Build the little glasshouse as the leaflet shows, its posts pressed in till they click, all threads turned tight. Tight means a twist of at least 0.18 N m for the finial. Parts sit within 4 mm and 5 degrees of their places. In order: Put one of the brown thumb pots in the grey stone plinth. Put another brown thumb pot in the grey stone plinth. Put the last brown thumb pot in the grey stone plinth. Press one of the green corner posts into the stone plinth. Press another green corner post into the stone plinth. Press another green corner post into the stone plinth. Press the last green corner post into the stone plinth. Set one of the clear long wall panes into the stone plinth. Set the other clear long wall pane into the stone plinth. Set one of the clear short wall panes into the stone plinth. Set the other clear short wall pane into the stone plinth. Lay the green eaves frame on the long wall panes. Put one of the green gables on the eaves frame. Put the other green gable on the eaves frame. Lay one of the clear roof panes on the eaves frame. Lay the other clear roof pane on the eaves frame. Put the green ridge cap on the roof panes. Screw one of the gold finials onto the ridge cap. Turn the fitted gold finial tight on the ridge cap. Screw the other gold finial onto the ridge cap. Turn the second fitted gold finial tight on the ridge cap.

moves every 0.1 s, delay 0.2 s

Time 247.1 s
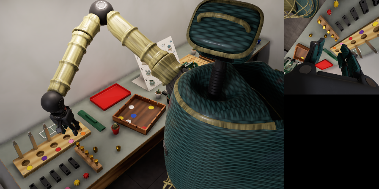C538 R413709453506596528402500519050e452602535

R472502544496484501500e524519535
R472503543496483501500e524520533
R473505542496482500500e523521530
R473507542495482500500e521522526
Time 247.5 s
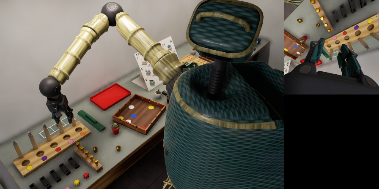C538 R399710474499598521400500493050e465612555

R474510541495483500500e519522523
R475512539496483499500e515519518
R475516538496482499500e511519514
R475519537496482499500e509518512
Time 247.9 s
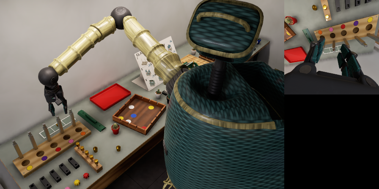C538 R387714493496599513406501467050e473621565

R477525537496483499500e504518508
R478529535496483498500e500518505
R480536531497484498500
R483541526497486498500
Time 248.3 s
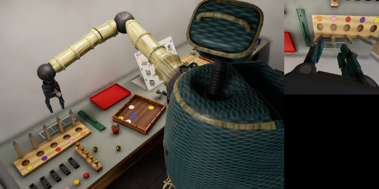C538 R378723507497600506416500446050e475627568

R487545519497488499500
R491547513498490499500e486518494
R495543508499493500500e488518495
R498537503
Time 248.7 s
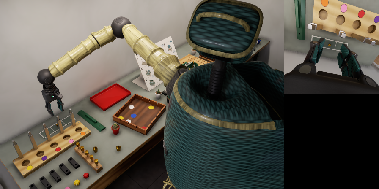C538 R371741518500600500429500430050e471634567

R500527500
R501519498
R501510498
hold
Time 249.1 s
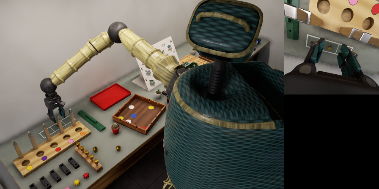C538 R370757520500600499432499427050e466641565

hold
hold
R494501505
R487506511501500499486
R485516513
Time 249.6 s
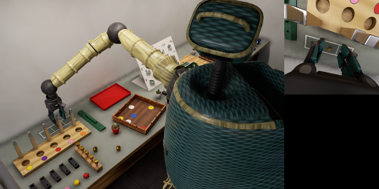C538 R370758520499600499432499427050e465641564

R486524512
R492529507e489514492
R498529502e491516494
R501524499
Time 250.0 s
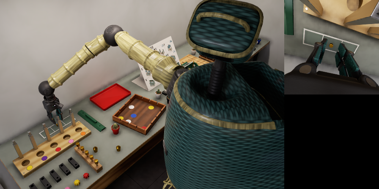C538 R364766525501600500432501427036e459645559

R500516499
R500508499
hold
R501499499
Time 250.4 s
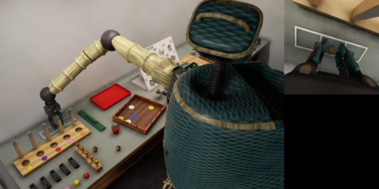C538 R363776526501600500432501427036e457649558

R501499499500500500464
hold
hold
hold
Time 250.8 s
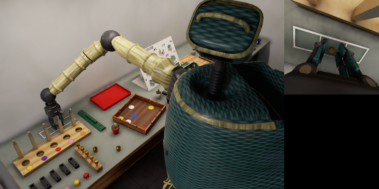C538 R364776526500600500432500427035e457649558

R501497500
R501489500
R500480499
R500476499
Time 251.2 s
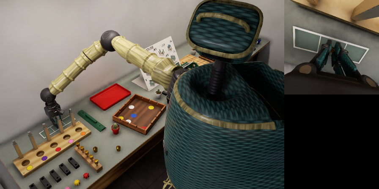C538 R364775526501600500432501427011e457648558

R501478499
R500487499
hold
R500499500
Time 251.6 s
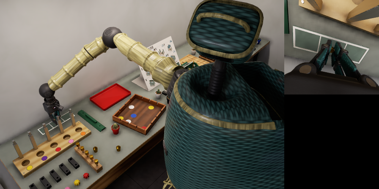C538 R364766525500600500432500427011e460644560

hold
R501499499
hold
hold
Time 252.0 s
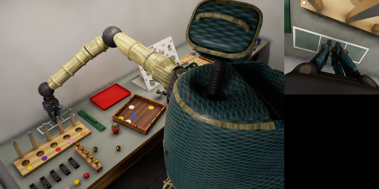C538 R363766526501600500432500427011e459644560

R501499499
hold
R501499500
hold
hold
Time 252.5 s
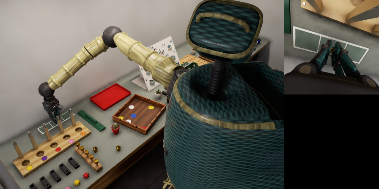C538 R364766526501600500432500427011e460644560

R501490499e506500505
R502479499
R503466498
R505456497
R507451495
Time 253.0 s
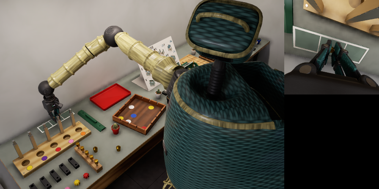C538 R364760526500600500432500427011e463642562

R511450494e519486512
R516451493499502499500e522489514
R519455493499505498500e523491514
R520462492498510497500
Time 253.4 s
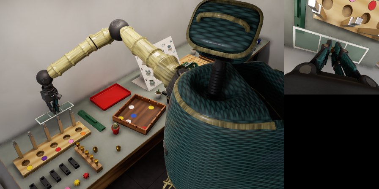C538 R368739524500600500431500427011e472635568

R519470492497515496500
R518477492496517496500
R518481492496517497500
R518484492496517497500
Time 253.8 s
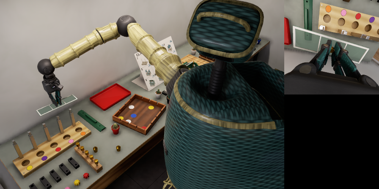C538 R376724521503600496420500440011e480633573

R518485492495517497500
R517487492495518498500
R517489492495518498500
R517490493495517498500
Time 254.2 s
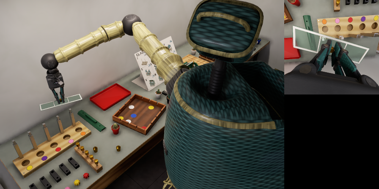C538 R383718518505599489408500460011e486634576

R517490493495516499500
R518491492495517499500
R518492492495517499500
R517493492495517500500
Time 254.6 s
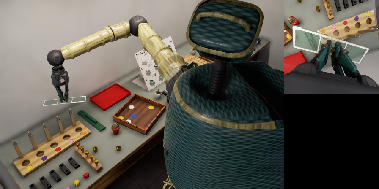C538 R391713515502598480401500489011e497640582

R517494492495517500500
R518495492495517500500
R519495492495517500500
R519495492495517501500
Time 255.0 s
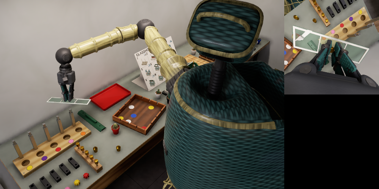C538 R398711512497596474401500512011e505646586

R520496492495517502500
R521497492496517502500
R522497491496517502500
R523498490496516502500
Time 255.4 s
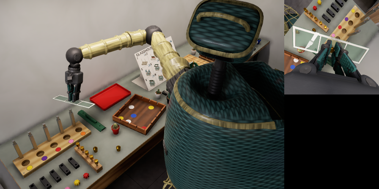C538 R406709509487594469408500538011e517658589

R523498490496515502500
R521499491497513501500
R518499493497510501500e519516500
R515499493498508501500e516513500
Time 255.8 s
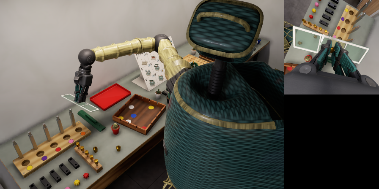C538 R416708505476592468420500560011e529671591

R514500494499506501500e513512499
hold
R503500498500501500500
hold
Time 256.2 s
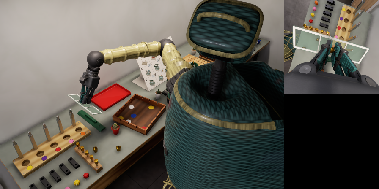C538 R424708502469590469429500570011e537678590

hold
R500499500
hold
R500499500
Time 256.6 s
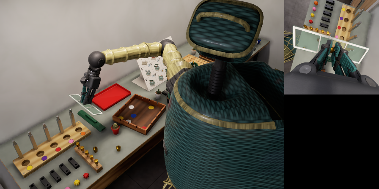C538 R424708502469590469429500571011e537678590

hold
R500499500
hold
R500499499
hold
B500500498
B499500492
B497500482
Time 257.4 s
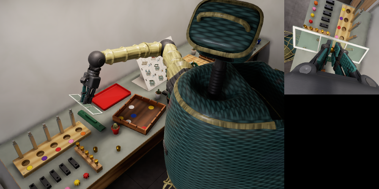C538 R424708502469590469429500571011e537678590

B495500472
R503499501 B494500464
B493500456
B491500448
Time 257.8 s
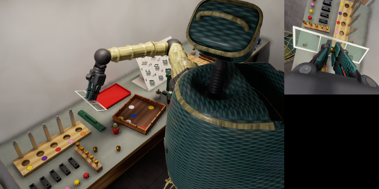C538 R434708514467590472435500576011e553678593

B490501441
R502498500 B489501435
B488501430
B488501426
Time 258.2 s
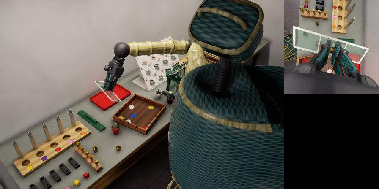C538 R459708537463590478450500586011e590679593

B487501423
B486501421
B486501420
B487501420
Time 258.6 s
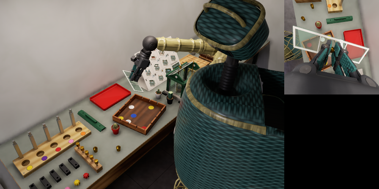C538 R492708558459590486468501595011e626679587

B487501422
B487501424
B488501427
B489501432
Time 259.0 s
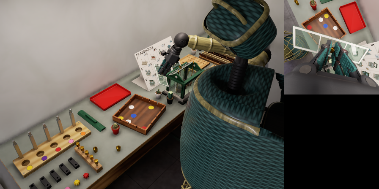C538 R536708573456590496492501600011e673679568

B489501438
B490501444
B492501451
R497500498 B493501459
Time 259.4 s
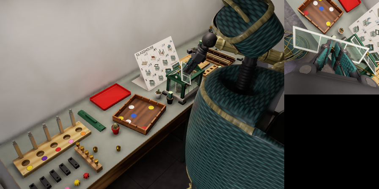C538 R574708576457590505512500599011e709679544

B495501468
B496501477
R498500500 B498501485
R498500500
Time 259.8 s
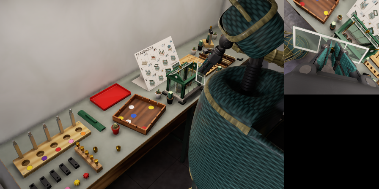C538 R596708575457590510524500597011e728678525

hold
hold
hold
hold
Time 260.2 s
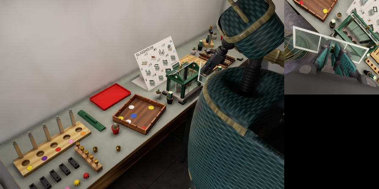C538 R598708574458590511525500597011e732678521

hold
hold
R495499508500502500500 B500500500
R492499518501505501500
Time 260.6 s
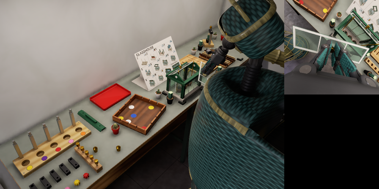C538 R599708575458590511525500597011e732678521

R488500529501510503500
R486501536502514504500
R485501538503516505500
R484503536503518505500
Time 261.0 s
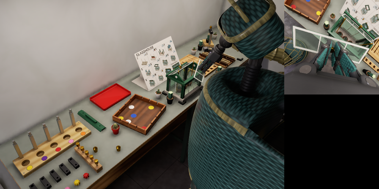C538 R594709587457588518538501592011e728671527

R485507536503518505500
R485513535504517504500
R488522530504515504500
R491530523503512503500
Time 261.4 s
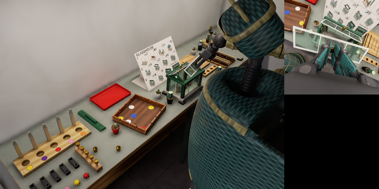C538 R588712603457585532561500579011e723661536

R495528511
R498520503501502500500
R500510499
hold
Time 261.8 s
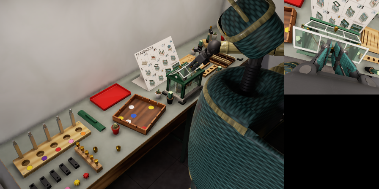C538 R585724609459583539569500572011e718656541

hold
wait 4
R499500498
hold
hold
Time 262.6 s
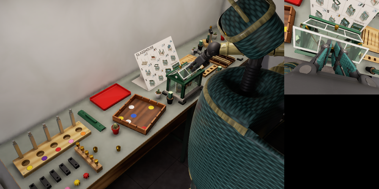C538 R585725609459583539569500572011e718656541

hold
R501505500
R502510501500500501500
R501512500
R500511500
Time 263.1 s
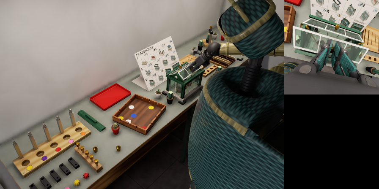C538 R586726609459583539569500572011e718656541

R501508499
R501506498500500500519
hold
hold
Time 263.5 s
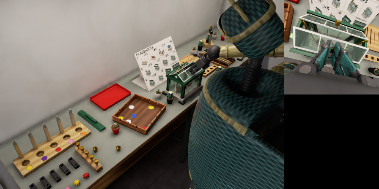C538 R586731609459582539569501572011e718656541

hold
hold
hold
R503491495500500500520
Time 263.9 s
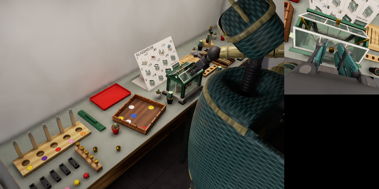C538 R586732609458582539569501572030e718656541

R505481491
R495471489499500499500
R479466489
R463472485498500498500
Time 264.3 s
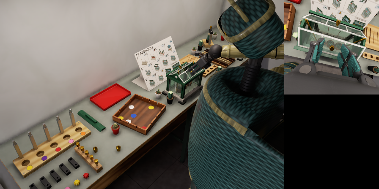C538 R587724606459583539569501572050e720658538

R453479482498500497500
R449485479498500497500
R448489478497500497500
R449492478497500497500
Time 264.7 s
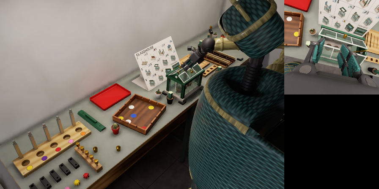C538 R569715599462585536570501572050e705640551

R450496479497500497500e446466525
R450497480497499497500e443471523
R451499481496499497500e440472520
R451499481496500497500e439475517
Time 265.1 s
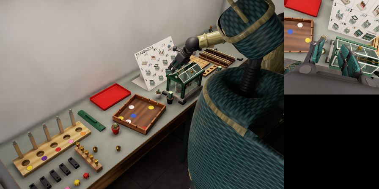C538 R549712591466588533570500572050e687627560

R449499479496500496500e438478514
R449499478496499496500e438481511
R450500479497499497500e439485508
R451501480497500497500e440490506
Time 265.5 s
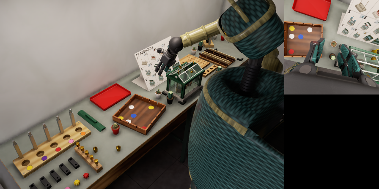C538 R524712581472592527569500572050e652613570

R450502480496500496500e439492503
R450503479496500496500e440495501
R449503479496500496500e442498499
R450503480496499496500e443501497
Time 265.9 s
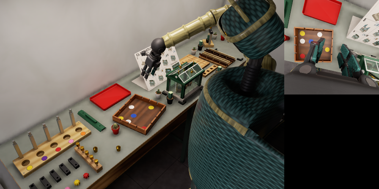C538 R502714572478595522569500572050e625610571

R451505480496499497500e444504495
R451505480496500497500e445507493
R451507480496500496500e445509491
R450507479497500497500e446512489
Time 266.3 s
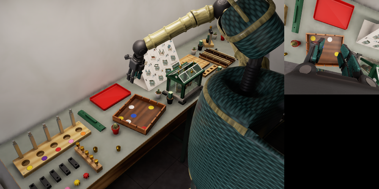C538 R480716564484597515569500572050e599611569

R450509480497500497500e447514487
R452511480497499497500e448517486
R452512481497499497500e450518484
R452514481497500497500e450522482
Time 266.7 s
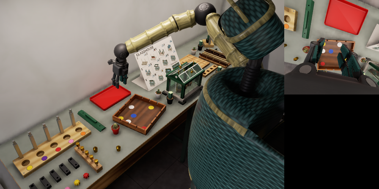C538 R458720555490599510569500573050e575617563

R453517481497500497500e451525480
R454520481497500497500e453527478
R455523482498500498500e453530476
R458528483498500498500e457533475
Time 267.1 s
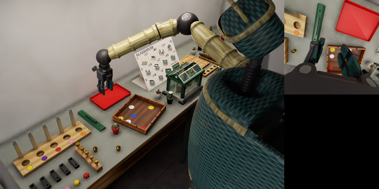C538 R437727546495600504569500573050e553628555

R461533484498500498500e460535473
R467539487498500499500e465538475
R474543490499500499500e471540477
R484542495e480535483
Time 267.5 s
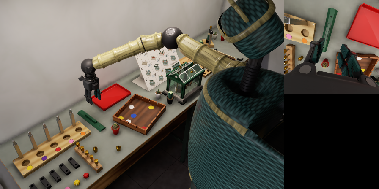C538 R420741539499600500569500573050e535644543

R492538498e487528489
R497530500
R500522500
R500510501
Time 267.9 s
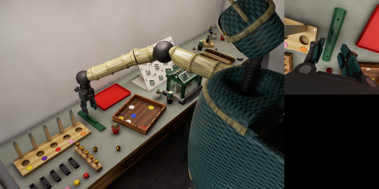C538 R415758537500600500569500573050e528657537

R500503501500500500500
hold
hold
hold
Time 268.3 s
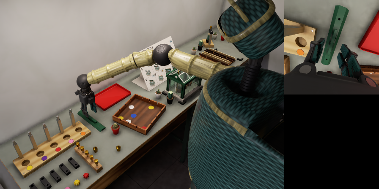C538 R415761537500600500569500573050e527659536

hold
hold
R501500501
hold
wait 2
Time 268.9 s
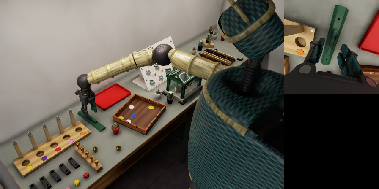C538 R415761538500600500569500573050e527659536

R500507499500500500482
R499515499500499500500
R499521499
R500523500e497518496
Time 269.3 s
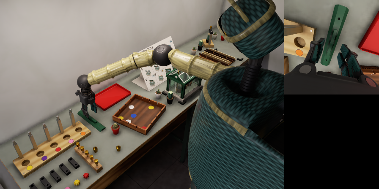C538 R415764538500600500568500573036e527661535

R500520500e500516497
R501516499
R500508500
hold
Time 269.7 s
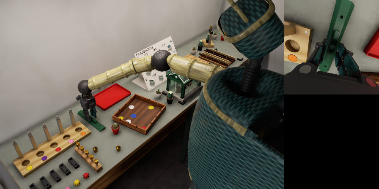C538 R415773538500600500568500573032e526668534

hold
R501500499500500500468
hold
R500500500
